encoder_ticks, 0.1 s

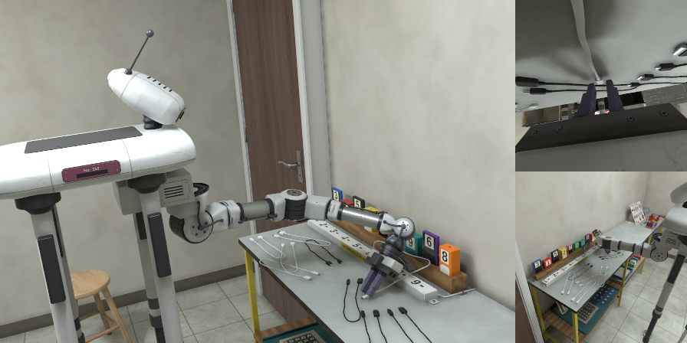R joints -13 86 101 60 -125 -105 -53, 716 -197 24, -67 -6 -74, 9 -100 0, 20. Torso joints 612. Base. Camera -58 -1470 822, 32 91 -26, 93 -36 -10
1895,3026,3195,2731,625,855,1447,20,612,0,0,2048

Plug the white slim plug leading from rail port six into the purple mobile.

1897,3019,3197,2726,631,858,1452,20,612,0,0,2048
